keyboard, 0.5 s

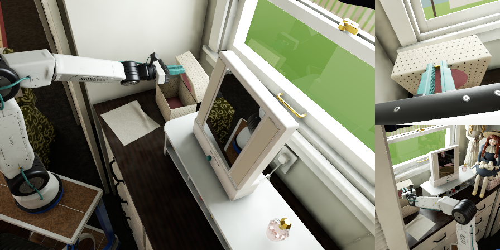R 42 622 865, 92 9 39, 40 0 -92, 12. Camera 1895, 8 75 66, 99 -11 0

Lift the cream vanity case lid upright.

> d29 r8 w12 k3 j8 x3
